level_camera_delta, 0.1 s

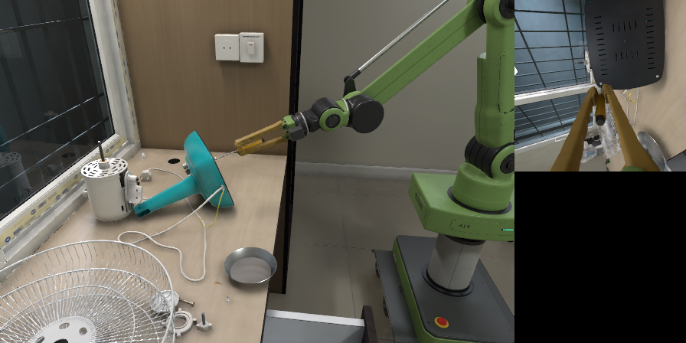R -44 404 925, -93 31 -18, 28 94 19, 10. Camera 606, 0 46 89, 100 0 0

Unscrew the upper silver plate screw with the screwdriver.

R501502502455515491491
